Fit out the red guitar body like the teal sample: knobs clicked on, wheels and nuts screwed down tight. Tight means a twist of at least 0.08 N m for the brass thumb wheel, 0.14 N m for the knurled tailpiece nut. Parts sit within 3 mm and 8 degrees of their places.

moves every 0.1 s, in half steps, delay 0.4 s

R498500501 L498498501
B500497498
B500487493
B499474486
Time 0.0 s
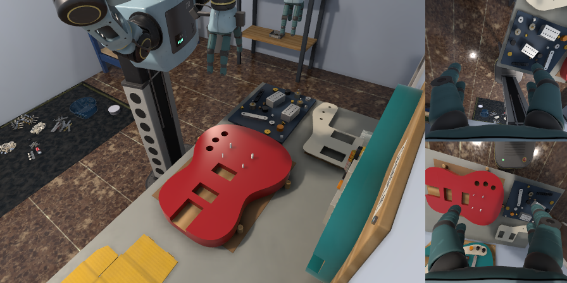C546 R501592420500600500538500592112t519434631i519566631m481566631r481434631e431538390 L564607503500600500462500408112t519566631i519434631m481434631r481566631e537564574

R493500490 B498462478
B497452472
B497443468
B497438465
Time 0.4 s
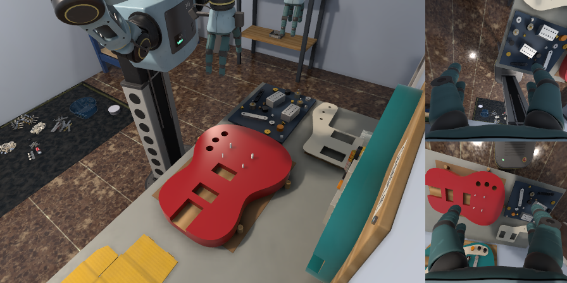C546 R499592416500600499540501592112t519434631i519566631m481566631r481434631e427538386 L563608498499600499460499408112t519566631i519434631m481434631r481566631e537564567

B497436463
B496436463
L497500503 B496439466
B497446469
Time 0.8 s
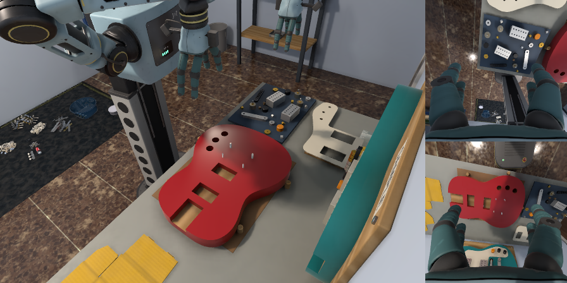C546 R480592389500600500548500588112t519434631i519566631m481566631r481434631e406539367 L551607465500600500452500412112t519566631i519434631m481434631r481566631e532564538

B498455474
B499466480
B499478487
B500490494
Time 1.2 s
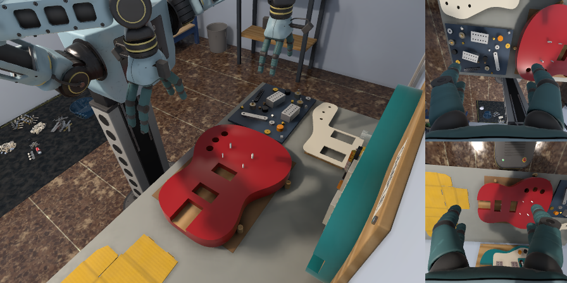C546 R460593365500600500555500583112t519434631i519566631m481566631r481434631e387538352 L538607435500600500445500417112t519566631i519434631m481434631r481566631e526564514

hold
hold
hold
hold
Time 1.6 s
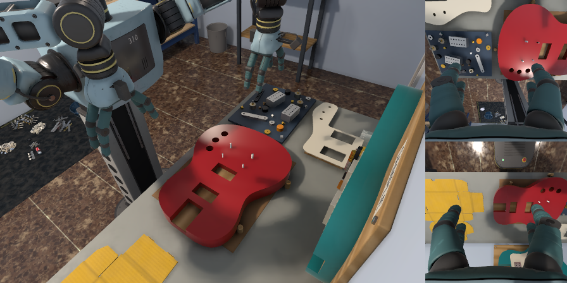C546 R447593352500600500560500580112t519434631i519566631m481566631r481434631e372538342 L528607418500600500440500420112t519566631i519434631m481434631r481566631e520565495

hold
E509498
E533494
E565489
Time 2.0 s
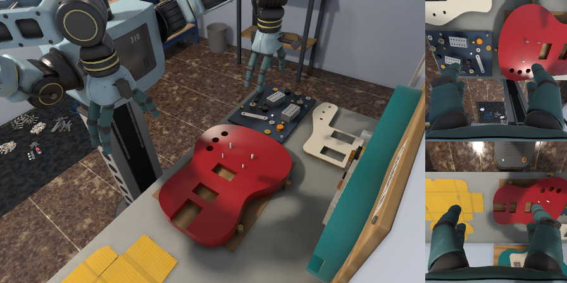C546 R448592353500600500560500580112t519434631i519566631m481566631r481434631e372538342 L529607419500600500440500420112t519566631i519434631m481434631r481566631e520564494

E591484
E599483
E584485
E554490
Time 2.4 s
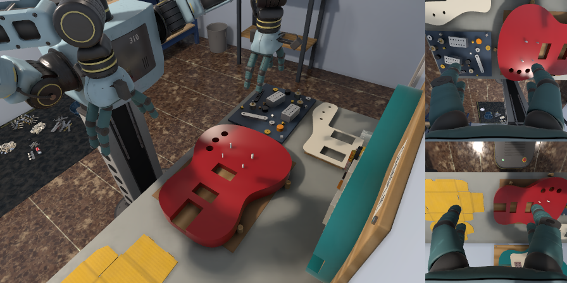C546 R447592353500600500560500580112t519434631i519566631m481566631r481434631e371538342 L529607418500600500440500420112t519566631i519434631m481434631r481566631e520564494

hold
hold
hold
hold
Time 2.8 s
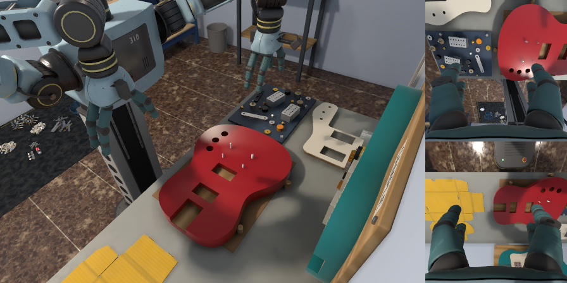C546 R447592353500600500560500580112t519434631i519566631m481566631r481434631e372538342 L529607418500600500440500420112t519566631i519434631m481434631r481566631e520564494

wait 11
R488500488 L505504517499500498500
R476500473 L513512536498500496500
R456500447 L527524565496500495500
R440498428 L538534591495500493500
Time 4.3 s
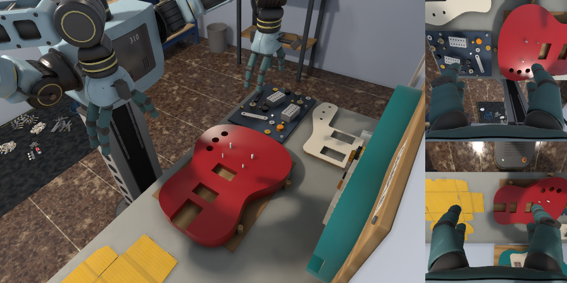C546 R447592353500600500560500580112t519434631i519566631m481566631r481434631e372538342 L529607418500600500440500420112t519566631i519434631m481434631r481566631e520564494

R427498409e436566472 L551542617494500490500
R420500401e436578472 L558550634493502488500
R418500397e442582474 L559550636493502488500
R423502402e450578479 L552546626494502490500
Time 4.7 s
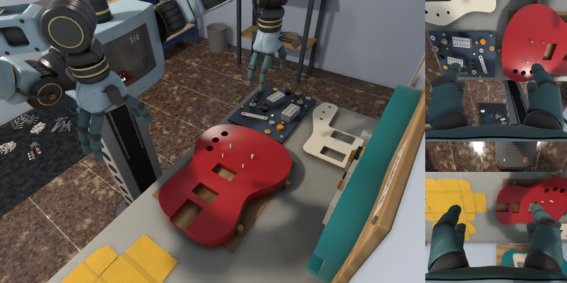C546 R442592346500600501560499580112t519434631i519566631m481566631r481434631e366543339 L533610426502600498440500420112t519566631i519434631m481434631r481566631e519568502

R436500418 L542538602494500492500
R451502438 L531528576497500493500
R469500463 L519516546
R483500481
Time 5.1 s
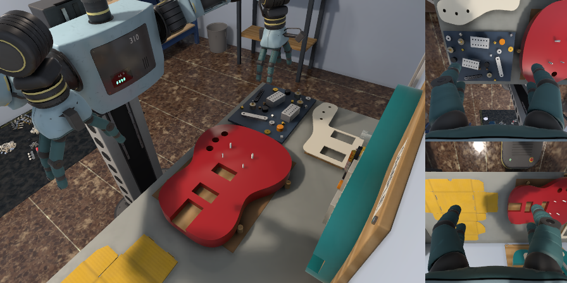C546 R430592330501600501560499580112t519434631i519566631m481566631r481434631e355556335 L542618447508599493439500420112t519566631i519434631m481434631r481566631e512577521

hold
hold
hold
hold
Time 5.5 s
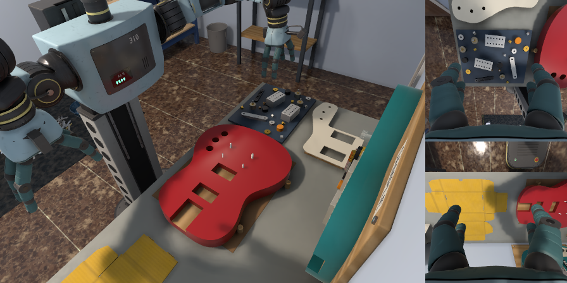C546 R424592322500600501560499580112t519434631i519566631m481566631r481434631e352562334 L546622456511599492439500420112t519566631i519434631m481434631r481566631e508581529

hold
hold
R497498503
L497498503
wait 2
L498498501
hold
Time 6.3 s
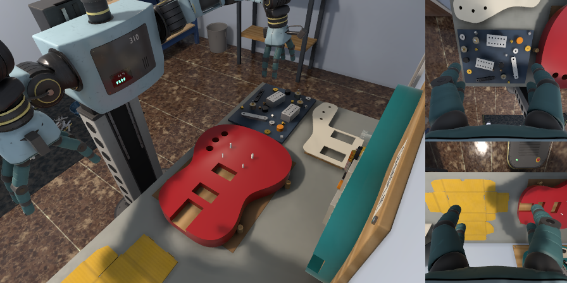C546 R424592322500600500560500580112t519434631i519566631m481566631r481434631e352562334 L546622456511599492439500420112t519566631i519434631m481434631r481566631e508581529

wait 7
L510500504501500502500t500488500i500512500m500512500r500488500
L526504511502500504500
L551528518505500507500t500489500i500511500m500511500r500489500
L571556525506500510500t500489499i500510499m500510499r500489499
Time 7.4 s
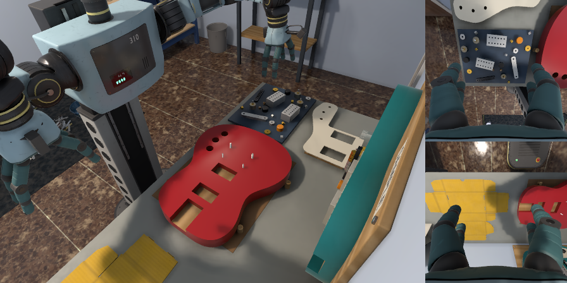C546 R424592322500600500560500580112t519434631i519566631m481566631r481434631e352562334 L546622457511599492439500420112t519566631i519434631m481434631r481566631e507581529

L586592529510500513500t500489500i500511500m500511500r500489500
L590618530510500513500t500489500i500511500m500511500r500489500
L578632526508500510500t500488500i500512500m500512500r500488500e531508455
L559632521507500506500t500488500i500511500m500511500r500489500
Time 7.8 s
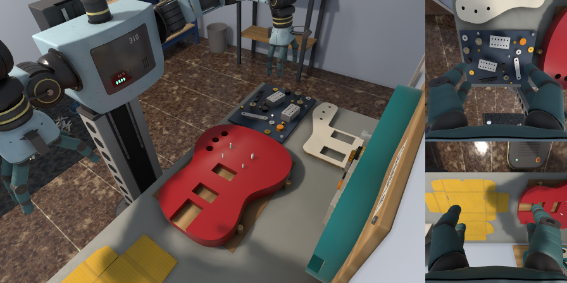C546 R424592322500600500560500580112t519434631i519566631m481566631r481434631e352562334 L553625459508600494439500420087t519551631i519448631m481448631r481552631e509581527

L537610515t500488500i500511500m500511500r500489500
L517584510t500488500i500512500m500512500r500488500
L507552506t500488500i500512500m500512500r500488500
Lt500495500i500512500m500512500r500488500
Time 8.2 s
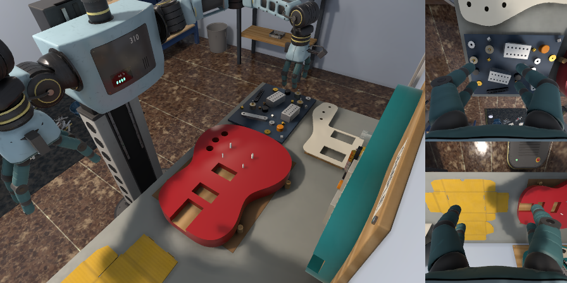C546 R424592322500600500560500580112t519434631i519566631m481566631r481434631e352562334 L566644462500600499440499420059t519536631i519461631m481461631r481539631e514582520

Lt500495500i500506500m500506500r500494500
L498502501500500500500i500505500m500505500r500495500
Lt500491498i500511497m500511497r500489497
Lt500499499i500502499m500502499r500498499
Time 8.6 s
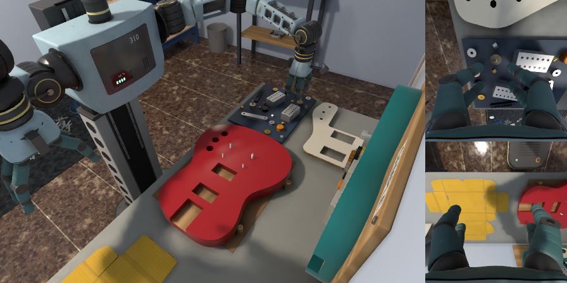C546 R424592322500600500560500580112t519434631i519566631m481566631r481434631e352562334 L568655464500600500439500420032t519523631i519474631m481474631r481525631e516584517

Lt500501500
Li500497501m500497501r500503501
hold
hold
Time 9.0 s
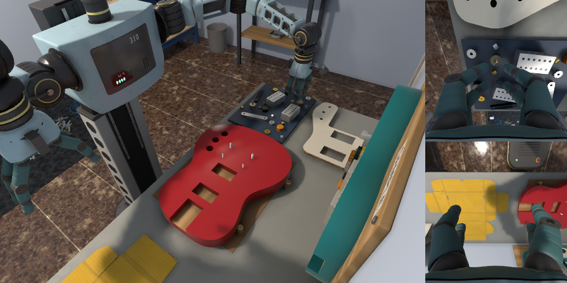C546 R424592322500600500560500580112t519434631i519566631m481566631r481434631e352562334 L568656464500600500439500420018t519517630i519483630m481483630r481517630e516584517

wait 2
L498510501
L496520502
L496530502
L498532501
L498524501
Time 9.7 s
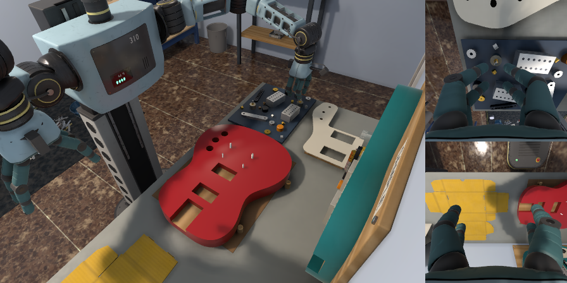C546 R424592322500600500560500580112t519434631i519566631m481566631r481434631e352562334 L568656464500600500439500420024t519519631i519480631m481480631r481520631e516584517

hold
hold
hold
hold
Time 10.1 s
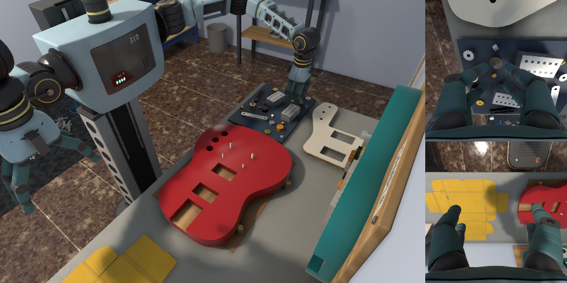C546 R424592322500600500560500580112t519434631i519566631m481566631r481434631e352562334 L568660464500600500439500420024t519519631i519480631m481480631r481520631e516585517

Lt500496500i500505500m500505500r500495500
hold
Lt500496500i500505500m500505500r500495500
Lt500496500i500505500m500505500r500495500
Lt500496500i500505500m500505500r500495500
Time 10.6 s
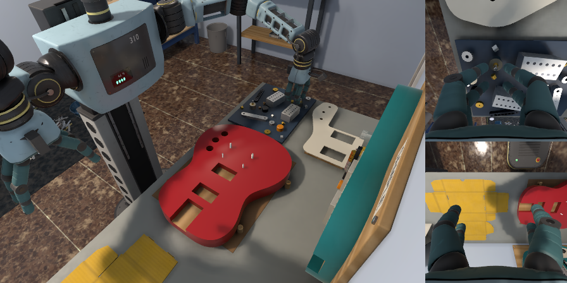C546 R424592322500600500560500580112t519434631i519566631m481566631r481434631e352562334 L568661464500600500439500420022t519519631i519481631m481481631r481519631e516586516

Lt500496500i500505500m500505500r500495500
Lt500496500i500505500m500505500r500495500
Lt500496500i500505500m500505500r500495500
Lt500495500i500505500m500505500r500495500
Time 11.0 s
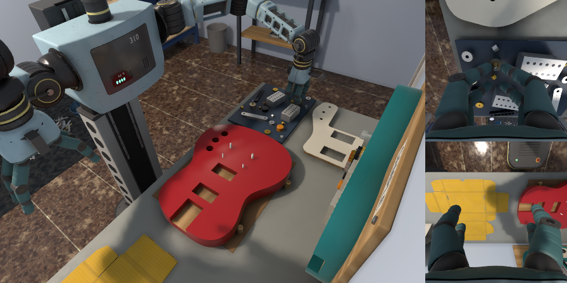C546 R424592322500600500560500580112t519434631i519566631m481566631r481434631e352562334 L568661464500600500439500420012t519514631i519486631m481486631r481514631e516586516

Lt500501500i500500499m500505500r500495500
Lt500497498i500506497m500504498r500496498
Lt500494497i500511495m500508496r500492496
Lt500492496i500512494m500510494r500490494
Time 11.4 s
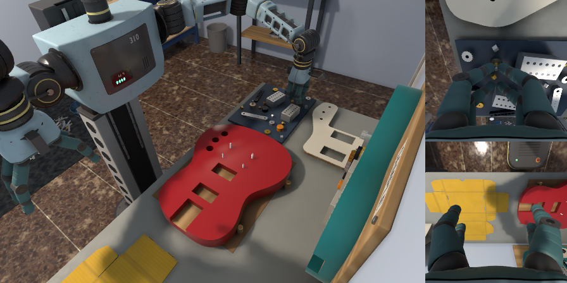C546 R424592322500600500560500580112t519434631i519566631m481566631r481434631e352562334 L568661464500600500439500420003t519509631i519491632m481492631r481507631e516585517

Lt500492497i500512495
hold
hold
L499494503
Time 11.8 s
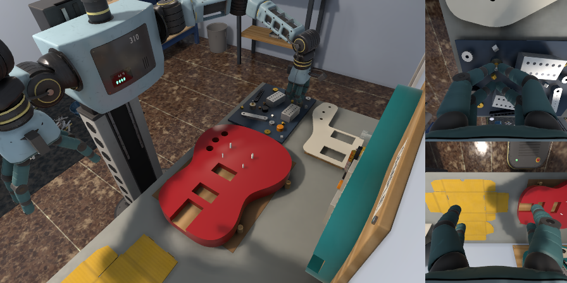C546 R424592322500600500560500580112t519434631i519566631m481566631r481434631e352562334 L568661464500600500439500420001t519509631i519492631m481494631r481506631e516586516

L499484503
L492466497
L483448490
L455438471
L419440447
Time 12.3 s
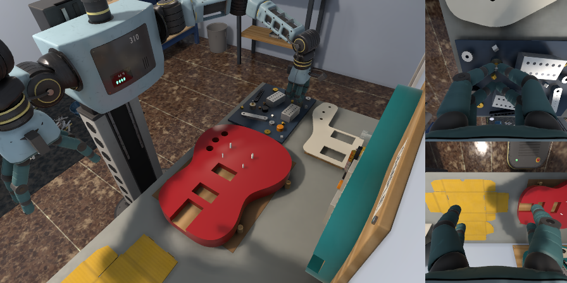C546 R424592322500600500560500580112t519434631i519566631m481566631r481434631e352562334 L568661464500600500439500420001t519509631i519492631m481494630r481506630e516585517

L383448423
L360460409e503484492
L348470401e512480476
L345478398
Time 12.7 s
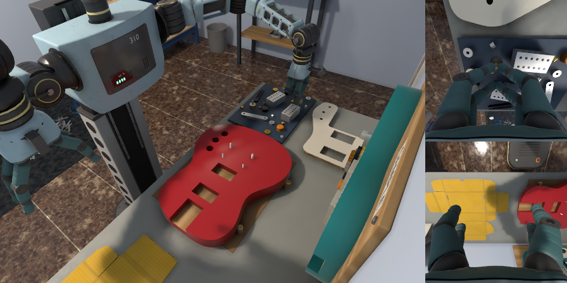C546 R424592322500600500560500580112t519434631i519566631m481566631r481434631e352562334 L566655462500600500440500420001t519509631i519492631m481494630r481506630e515584518

L342484397
L340488397
L340492396
L340494396
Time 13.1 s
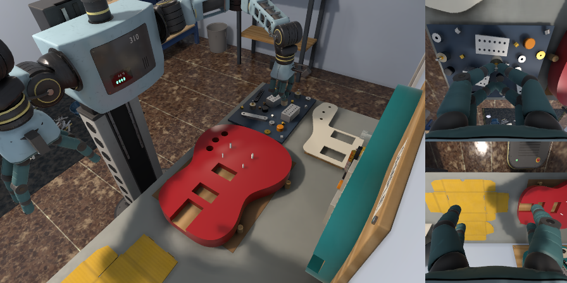C546 R424592322500600500560500580112t519434631i519566631m481566631r481434631e352562334 L547648449501600500439500420001t519509631i519492631m481494630r481506630e515582518

L340500395
L340504395e520480351
L346510400
L356514408
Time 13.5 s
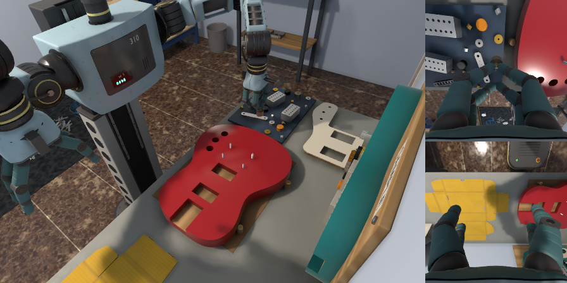C546 R424592322500600500560500580112t519434631i519566631m481566631r481434631e352562334 L522645432501600500440501420001t519509631i519492631m481494630r481506630e520579508

L378522425
L410526444
L442524465
L470516484
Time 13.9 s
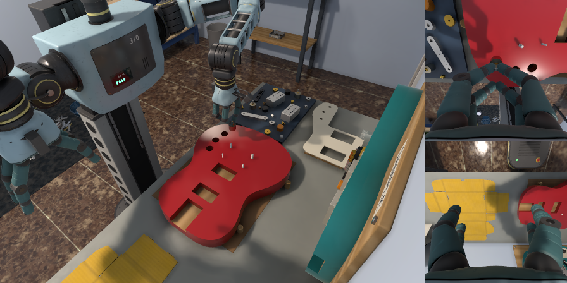C546 R424592322500600500560500580112t519434631i519566631m481566631r481434631e352562334 L495646414501600501439501420001t519509631i519492631m481494630r481506630e523576479

hold
hold
hold
hold
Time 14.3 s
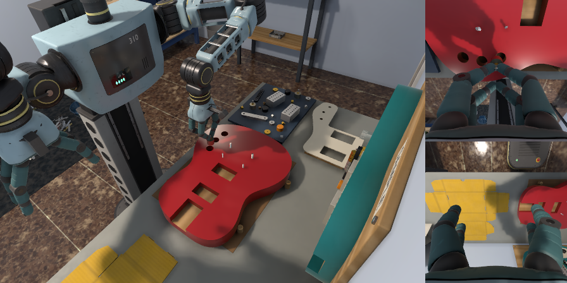C546 R424593322500600500560500580112t519434631i519566631m481566631r481434631e352562334 L482649405501600501439501420001t519509631i519492631m481494630r481506630e522577468

hold
hold
hold
hold
hold
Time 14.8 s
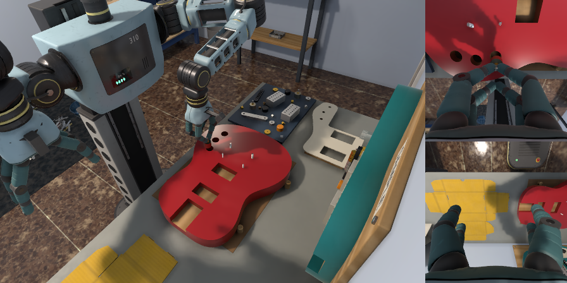C546 R424592322500600500560500580112t519434631i519566631m481566631r481434631e352562334 L480650404500600500439500420001t519509631i519492631m481494630r481506630e521578466

hold
L502500504
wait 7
L504502500
L508506499
L508508499
hold
L503504501
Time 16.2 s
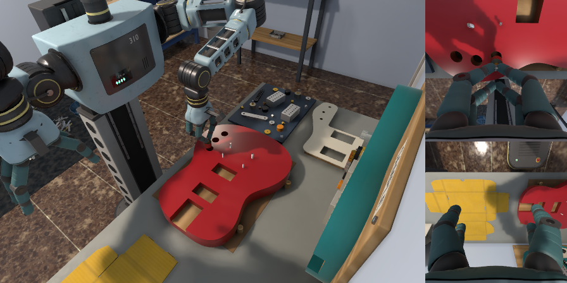C546 R424592322500600500560500580112t519434631i519566631m481566631r481434631e352562334 L480650404500600500439500420001t519509631i519492631m481494630r481506630e522578466

L501504502
L501506502
L499508503
L499508503
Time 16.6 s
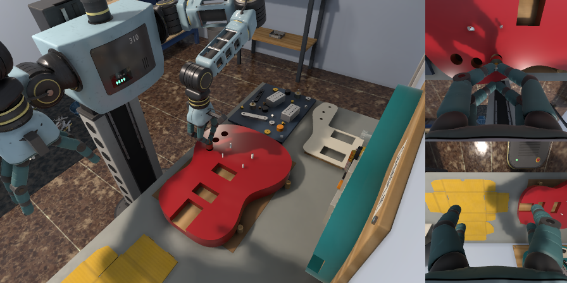C546 R424592322500600500560500580112t519434631i519566631m481566631r481434631e352562334 L481652404500600500439500420001t519509631i519492631m481494630r481506630e522578466

L499508503
hold
hold
hold
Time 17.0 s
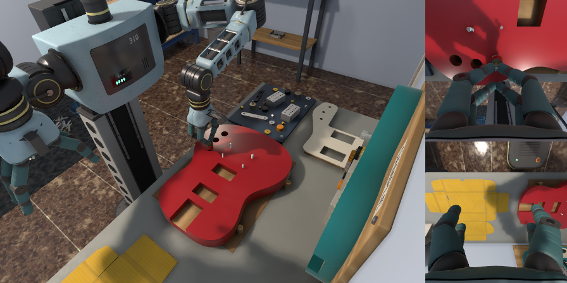C546 R424592322500600500560500580112t519434631i519566631m481566631r481434631e352562334 L482653404500600500439500420001t519509631i519492631m481494630r481506630e522579466

hold
L499508503
L499518503
L499522503
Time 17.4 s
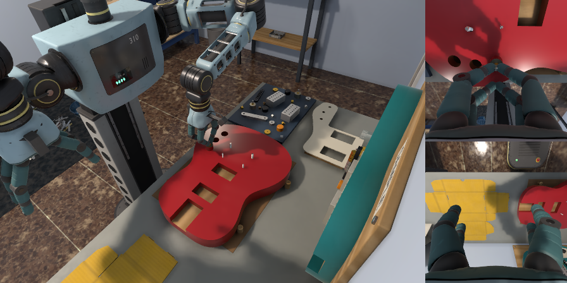C546 R424592322500600500560500580112t519434631i519566631m481566631r481434631e352562334 L482654404500600500439500420001t519509631i519492631m481494630r481506630e522579466

L501522502
L501514502
hold
hold
hold
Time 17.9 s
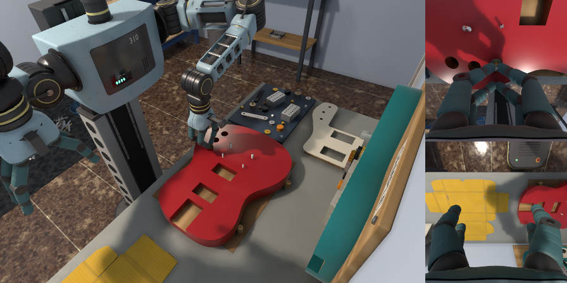C546 R424592322500600500560500580112t519434631i519566631m481566631r481434631e352562334 L481656404500600500439500420001t519509631i519492631m481494630r481506630e522580466

hold
Lt500497499i500506498m500505498r500495498
Lt500501500i500501500m500501500r500501500
Lt500502500i500498500m500498500r500502500
Lt500504500i500496500m500496500r500504500
Lt500510500i500489500m500489500r500511500
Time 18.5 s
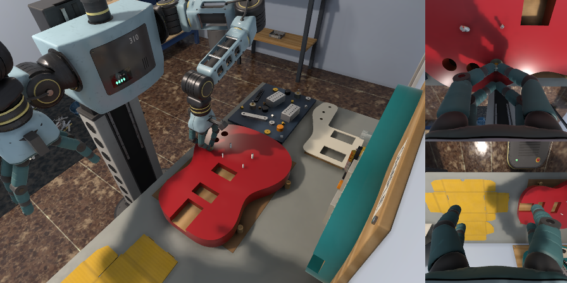C546 R424592322500600500560500580112t519434631i519566631m481566631r481434631e352562334 L482658404500600500439500420001t519509631i519491631m481494630r481506630e522581465

Lm500489501
Lt500506500r500509501
Lm500495500
hold
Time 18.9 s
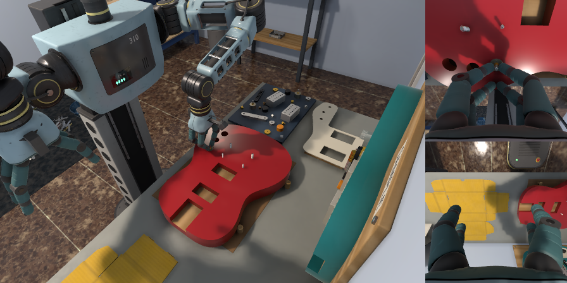C546 R424592322500600500560500580112t519434631i519566631m481566631r481434631e352562334 L482658404500600500439500420011t519514631i519487631m481489630r481511630e522581465

hold
L499494503m500499500r500501500
L499486503
L504472509
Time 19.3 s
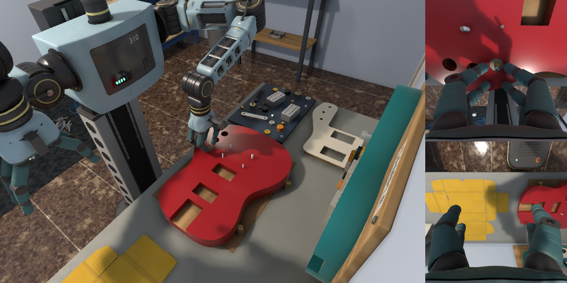C546 R424592322500600500560500580112t519434631i519566631m481566631r481434631e352562334 L482658404500600500439500420024t519520631i519480631m481481631r481519631e522581465

L512458523
L531452550
L555456585e513474609
L576468616
L590478638
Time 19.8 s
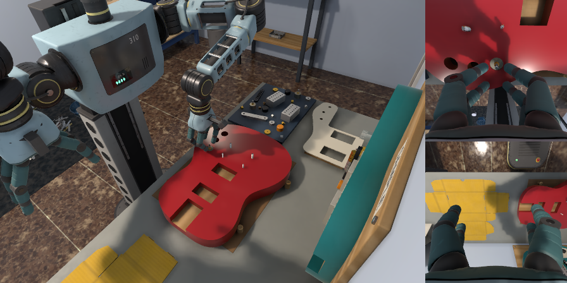C546 R424593322500600500560500580112t519434631i519566631m481566631r481434631e352562334 L482655404500600500439500420025t519520631i519480631m481480631r481520631e522580467

L596488648502500499500
L598496652
L598504652
L598510652
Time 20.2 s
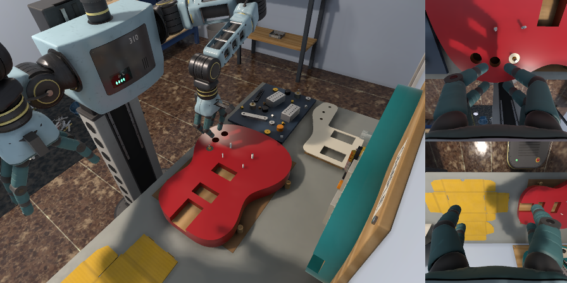C546 R424593322500600500560500580112t519434631i519566631m481566631r481434631e352562334 L489649414500600499440500420025t519520631i519480631m481480631r481520631e524577481

L594518647
L586526635
L570532612
L551536581
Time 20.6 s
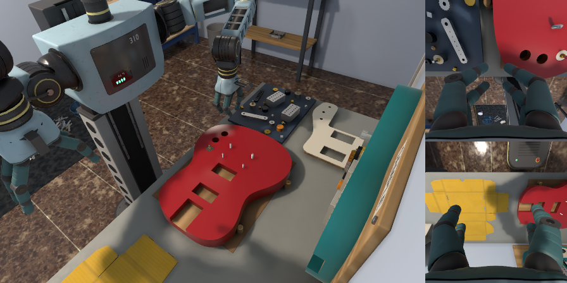C546 R424592322500600500560500580112t519434631i519566631m481566631r481434631e352562334 L505648437500600499439499420025t519520631i519480631m481480631r481520631e518580512

L530532550
hold
L505510511
hold
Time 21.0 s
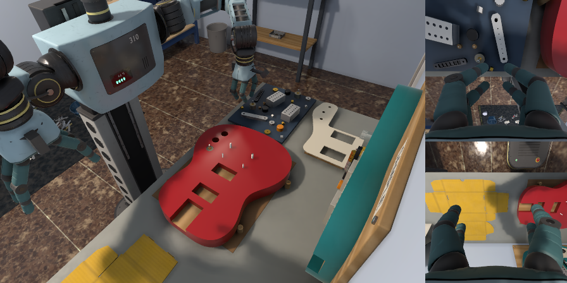C546 R424592322500600500560500580112t519434631i519566631m481566631r481434631e352562334 L519651458500600499440499420025t519520631i519480631m481480631r481520631e504587533

hold
hold
hold
hold
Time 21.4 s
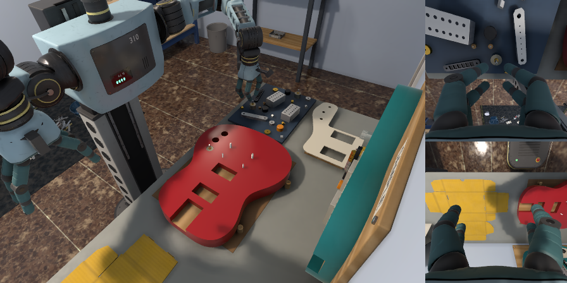C546 R424592322500600500560500580112t519434631i519566631m481566631r481434631e352562334 L523655464500600500439500420025t519520631i519480631m481480631r481520631e500588537

L497498499
hold
hold
hold
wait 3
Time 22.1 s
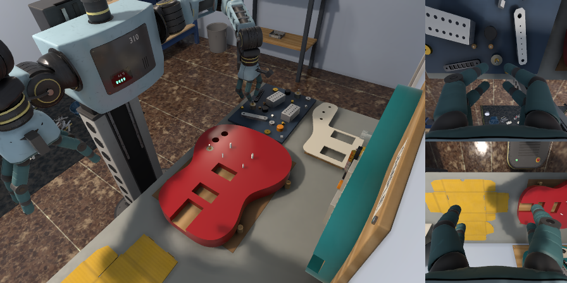C546 R424592322500600500560500580112t519434631i519566631m481566631r481434631e352562334 L523655464500600500439500420025t519520631i519480631m481480631r481520631e500588536

hold
L498506501
L498514501
L498524501
L498528501
L498528501
L498524501
L498516501
hold
